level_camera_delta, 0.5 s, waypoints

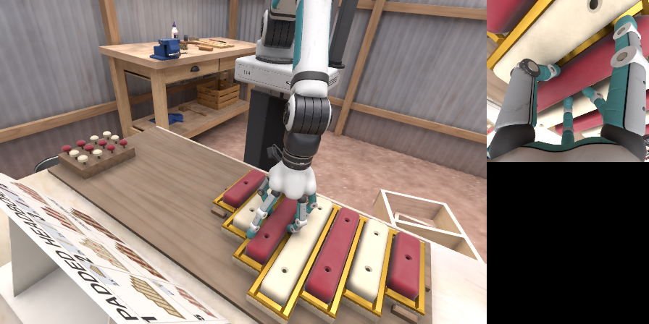R 130 413 424, 0 100 -1, 84 0 -54, 52, tips 0 -34 146, 98 -33 141, 20 28 146, -20 28 146, -95 -32 142. Base. Camera 474, 5 54 84, 100 -9 0

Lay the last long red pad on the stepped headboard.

R500500500501500501504t500498500i500500501m501502500r499502500l500500500 B500500500
